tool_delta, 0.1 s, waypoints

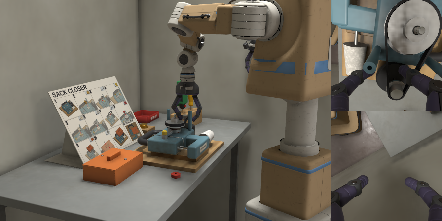R 423 262 1944, -2 100 5, -56 -5 83, 58, tips 0 -38 146, 0 37 147. L 83 400 1584, 0 100 0, -98 0 21, 37, tips 0 27 146, 0 -27 146. Base. Camera 512, 0 23 97, 100 0 0

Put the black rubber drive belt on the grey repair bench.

R500500500501501500501t500500500i500501500 L500500499500500500490t500495500i500505500
